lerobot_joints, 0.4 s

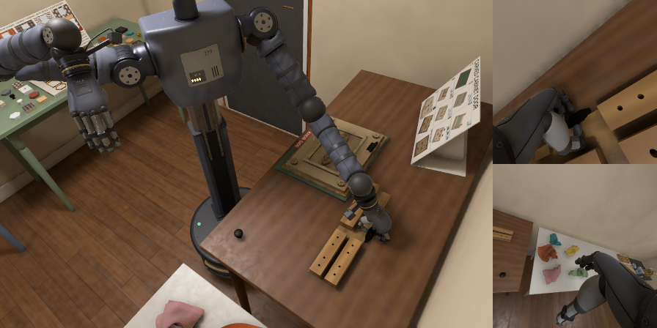R joints -4 110 43 126 102 -81 48, 402 -300 563, 0 0 -100, 100 0 0, 96, tips 15 -12 123, 21 106 124, 4 106 125, -13 107 122, -28 104 102. L joints 39 16 -22 41 9 -54 41, 650 338 0, -13 -9 -99, -84 -52 16, 17, tips 18 -25 106, 17 -69 108, 6 -44 74, -10 -41 66, -21 -39 60. Torso joints 878. Base. Camera 1104 -182 1052, -66 18 -72, 38 92 -11
{"right_j1.pos": -4.4, "right_j2.pos": 109.9, "right_j3.pos": 42.7, "right_j4.pos": 125.7, "right_j5.pos": 101.8, "right_j6.pos": -81.0, "right_j7.pos": 48.2, "right_grip.pos": 100, "right_thumb_x.pos": 15.0, "right_thumb_y.pos": -12.1, "right_thumb_z.pos": 123.1, "right_index_x.pos": 21.1, "right_index_y.pos": 105.7, "right_index_z.pos": 124.2, "right_middle_x.pos": 4.0, "right_middle_y.pos": 106.3, "right_middle_z.pos": 125.3, "right_ring_x.pos": -12.5, "right_ring_y.pos": 106.7, "right_ring_z.pos": 121.6, "right_little_x.pos": -28.2, "right_little_y.pos": 104.4, "right_little_z.pos": 102.2, "left_j1.pos": 38.6, "left_j2.pos": 16.5, "left_j3.pos": -22.0, "left_j4.pos": 41.2, "left_j5.pos": 8.7, "left_j6.pos": -53.7, "left_j7.pos": 41.1, "left_grip.pos": 17, "left_thumb_x.pos": 17.5, "left_thumb_y.pos": -24.7, "left_thumb_z.pos": 106.2, "left_index_x.pos": 17.3, "left_index_y.pos": -69.1, "left_index_z.pos": 107.7, "left_middle_x.pos": 6.2, "left_middle_y.pos": -43.5, "left_middle_z.pos": 74.3, "left_ring_x.pos": -10.0, "left_ring_y.pos": -40.5, "left_ring_z.pos": 66.4, "left_little_x.pos": -20.9, "left_little_y.pos": -38.7, "left_little_z.pos": 59.6, "t1.pos": 877.6, "forward.pos": 0.0, "left.pos": 0.0, "turn_left.pos": 0.0}

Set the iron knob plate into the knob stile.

{"right_j1.pos": -4.5, "right_j2.pos": 109.9, "right_j3.pos": 42.7, "right_j4.pos": 125.6, "right_j5.pos": 101.8, "right_j6.pos": -80.9, "right_j7.pos": 48.1, "right_grip.pos": 100, "right_thumb_x.pos": 14.9, "right_thumb_y.pos": -12.0, "right_thumb_z.pos": 123.1, "right_index_x.pos": 21.1, "right_index_y.pos": 105.6, "right_index_z.pos": 124.3, "right_middle_x.pos": 3.9, "right_middle_y.pos": 106.3, "right_middle_z.pos": 125.3, "right_ring_x.pos": -12.6, "right_ring_y.pos": 106.7, "right_ring_z.pos": 121.6, "right_little_x.pos": -28.2, "right_little_y.pos": 104.3, "right_little_z.pos": 102.2, "left_j1.pos": 38.6, "left_j2.pos": 16.4, "left_j3.pos": -22.0, "left_j4.pos": 40.9, "left_j5.pos": 8.6, "left_j6.pos": -53.5, "left_j7.pos": 41.1, "left_grip.pos": 10, "left_thumb_x.pos": 17.5, "left_thumb_y.pos": -29.7, "left_thumb_z.pos": 106.2, "left_index_x.pos": 17.3, "left_index_y.pos": -64.2, "left_index_z.pos": 107.7, "left_middle_x.pos": 6.5, "left_middle_y.pos": -43.5, "left_middle_z.pos": 74.7, "left_ring_x.pos": -10.1, "left_ring_y.pos": -40.6, "left_ring_z.pos": 66.6, "left_little_x.pos": -20.5, "left_little_y.pos": -38.7, "left_little_z.pos": 59.6, "t1.pos": 877.6, "forward.pos": 0.0, "left.pos": 0.1, "turn_left.pos": 0.0}
